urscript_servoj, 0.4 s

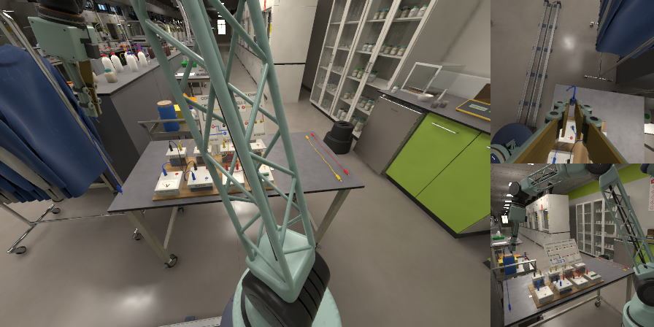R joints 4 19 85 11 66 -52, 810 7 430, 18 17 -97, 70 -72 1, 12. Torso joints 25. Base. Camera 31 141 645, 46 -62 -63, -80 -60 0
servoj([0.0684, 0.3323, 1.4913, 0.1968, 1.1539, -0.9080])
rq_move(237)
set_torso([0.025])
set_base([0.000, 0.000, 0.0000])

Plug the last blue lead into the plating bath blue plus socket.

servoj([0.1194, 0.3009, 1.5738, 0.2212, 1.1152, -0.9759])
rq_move(255)
set_base([0.000, 0.000, -0.0001])
